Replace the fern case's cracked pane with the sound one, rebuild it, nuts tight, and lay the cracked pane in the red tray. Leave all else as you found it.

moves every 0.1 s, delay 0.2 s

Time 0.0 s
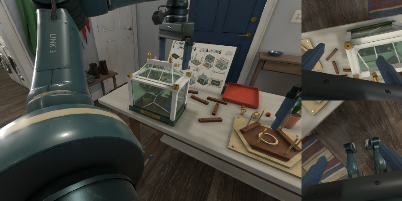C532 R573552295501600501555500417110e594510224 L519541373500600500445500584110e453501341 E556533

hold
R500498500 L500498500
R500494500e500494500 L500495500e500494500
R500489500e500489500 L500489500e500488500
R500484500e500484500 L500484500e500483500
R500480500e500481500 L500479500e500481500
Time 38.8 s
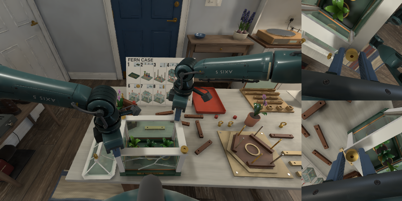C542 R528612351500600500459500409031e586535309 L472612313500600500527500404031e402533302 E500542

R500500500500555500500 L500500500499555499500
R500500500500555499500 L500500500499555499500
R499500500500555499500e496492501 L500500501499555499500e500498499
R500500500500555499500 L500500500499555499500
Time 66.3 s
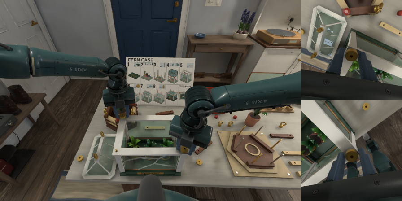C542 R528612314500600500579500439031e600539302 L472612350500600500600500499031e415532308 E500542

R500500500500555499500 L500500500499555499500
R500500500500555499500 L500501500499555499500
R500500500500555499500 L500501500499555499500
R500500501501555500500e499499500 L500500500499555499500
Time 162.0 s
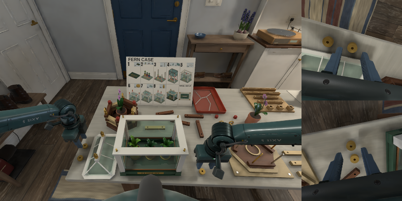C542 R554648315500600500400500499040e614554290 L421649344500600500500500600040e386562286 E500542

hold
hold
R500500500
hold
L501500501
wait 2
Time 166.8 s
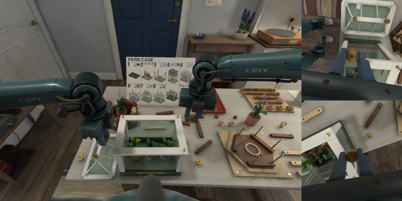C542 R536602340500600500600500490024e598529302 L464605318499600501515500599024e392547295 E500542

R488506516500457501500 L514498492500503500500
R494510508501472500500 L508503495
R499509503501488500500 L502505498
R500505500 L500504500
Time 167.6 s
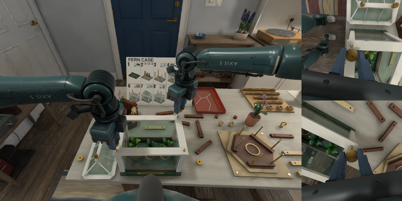C542 R528603351500600500575500567024e588534309 L473602313500600500519500598024e398546300 E500542

R500514498500496500500 L499514499500495500500
R500515499500496500500 L499516499500496500500
R500512500500497500500 L500514500500497500500
R500509500 L500511500
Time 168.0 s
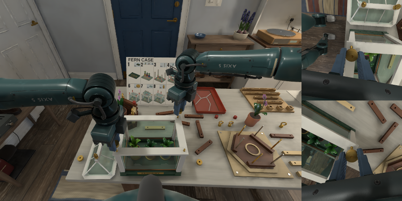C542 R528606351500600500573500569024e588535309 L472605313500600500515500599024e398547300 E500542

R500507500 L500508500
R501506499e498499501 L500506500
R501505499500504500500 L500505500500504500500
R500502500500523500500 L500503500500523500500e501498501
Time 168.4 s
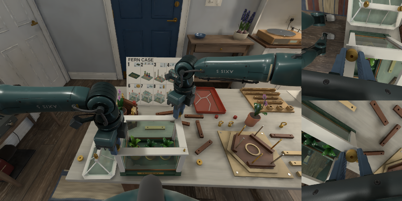C542 R528610351500600500571500571024e587537309 L472610313500600500512500599024e398550300 E500542

R500501500500544500500 L500502499499544499500
R500500500500553500500 L500502500499554499500
R500500500500554500500 L500502500498555499500e501496501
R501500500500555499500 L500502500498555499500
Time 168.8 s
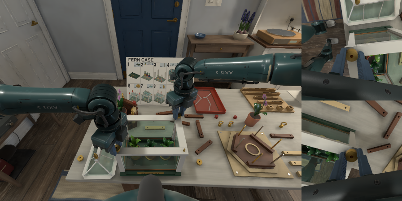C542 R528611351500600500594500533023e587536309 L472611313500600501554499584024e398549300 E500542

R501500500500555499500e498493500 L500502499498556499500
R501500500500555499500 L500502499498556499500
R501500500500555499500 L500502499498556499500e501495501
R501500500500555499500 L500502499499556500500
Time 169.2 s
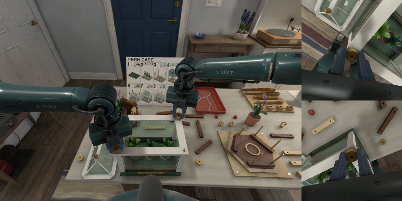C542 R528611351499600500593501462023e587535309 L473611313500600501596500528024e399548300 E500542

R501500500499555498500 L500502499499555499500
R501501500499555498500 L500502499498555499500
R501501500499555499500e496493501 L500502500498556499500e501495501
R500500499500555499500 L500502500499556499500
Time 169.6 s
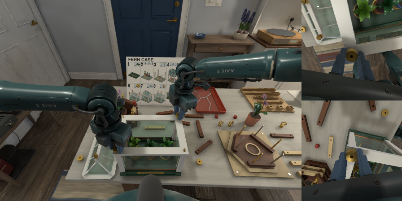C542 R528611351499600500525500403023e586533309 L473611313500600501579500439024e399546301 E500542

R500501499500555499500 L500502499499556499500
R500501499499555499500 L500502499498556499500
R500501500499555499500 L500502499498555499500
R500500499499555499500 L500502499498555499500e502496501
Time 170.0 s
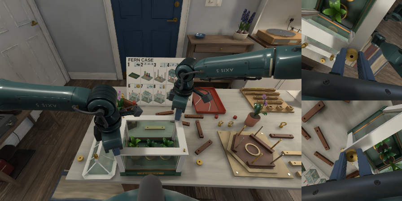C542 R528612351499600501454500411023e585531309 L473611313500600501518501402024e399545301 E500542

R500500499500555499500e495491500 L500502499498556499500
R500500500500555499500 L500502499498556499500
R500501500500555499500 L499502499498555500500
R500501500500555499500 L499502500498555500500
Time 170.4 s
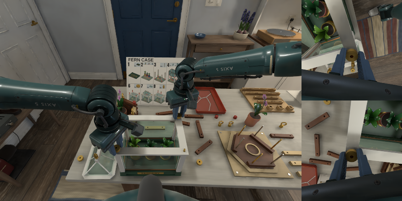C542 R528611351500600500401500485023e583528309 L473611313501600501431501427024e399543301 E500542

R500501500500555499500 L499502499498556500500e502497501
R500501500499555499500 L499502500498556500500
R500500500499555499500 L499502500498555500500
R500500500499555498500e497497500 L499502500498555500500
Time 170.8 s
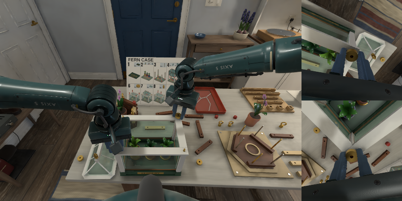C542 R528611351499600501422499563022e582525309 L473611313500600501400500502024e399542301 E500542

R500500500499555498500 L499501500499556499500
R500500500499555499500 L500501500499556499500e502494501
R500500500499551499500 L500501500499551500500
R501500500499532499500 L500501500499532500500
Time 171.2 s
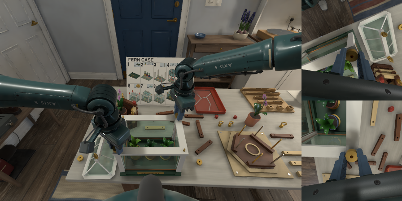C542 R528612351500600500494500600023e580523309 L472612313500600501434500575024e400541301 E500542

hold
hold
R500500500500500500500 L500501499499500500500
hold
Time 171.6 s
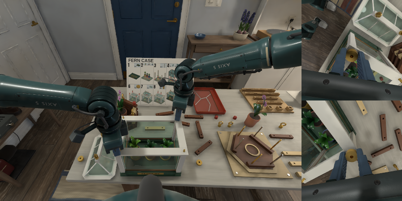C542 R528612351500600500532500595022e579523309 L472612313500600501468499595024e400541301 E500542

hold
R500501500500477500510 L500502499500476500510
R500501500500454500508 L500502499500453501507
R500500500500446500500 L500501500500445501500
R500499500500445501500 L500499500501445501500
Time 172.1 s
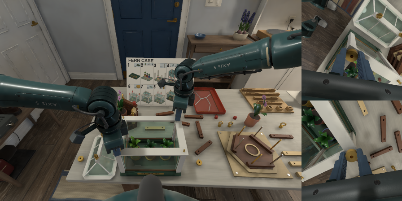C542 R528613351500600500509500600030e580525310 L472613313500600500447500585031e400542301 E500542

R500500499499445501500 L499499500501445501500e499502500
R500500500500445500500 L500500500501445501500
R500500501500445500500 L500500500501445501500
R500500500500445501500 L500500500501445501500
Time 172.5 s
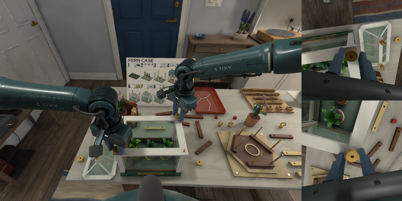C542 R528612351500600500433500574030e583528310 L472613313500600500402500517031e400543301 E500542

R500500500500445501500e503504500 L500500500502445501500e499501501
R500500500500445501500 L500500500502445501500
R500500500500445501500 L501500500501445501500
R500501500500445500500 L500500500501445501500
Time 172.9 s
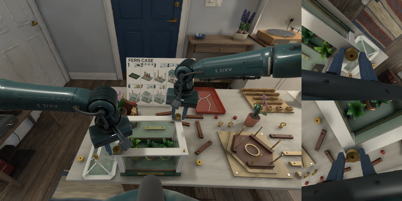C542 R528613351500600500401500510030e584530310 L472613313500600500415500447031e399544301 E500542

R500500500500445500500 L500500500501445501500e498503499
R500500500500445501500 L500500500501445501500
R500500500500445501500e501502500 L500500500502445501500
R500500500500445501500 L501500500502445501500
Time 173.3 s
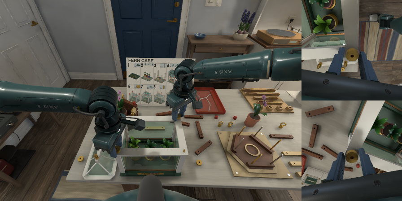C542 R528612351500600500433500426030e585534309 L472613313500600500493500400031e399546301 E500542

R500500500500445501500 L500500500501445501500e500502500
R501501500500445500500 L500501500501445501500
R500500500500445500500 L500500500501445501500
R499500500499445500500 L500500499501445501500
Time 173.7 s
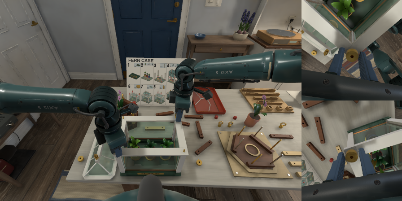C542 R528612351500600500499500400030e586534309 L473613313500600500561500421031e399547301 E500542

R500500500499445501500 L500500500501445501500
R500500500500445501500e501501500 L500500500501446501500e501502500
R500500500500445501500 L500500500501446501500
R500500500500445500500 L500500500502445501500
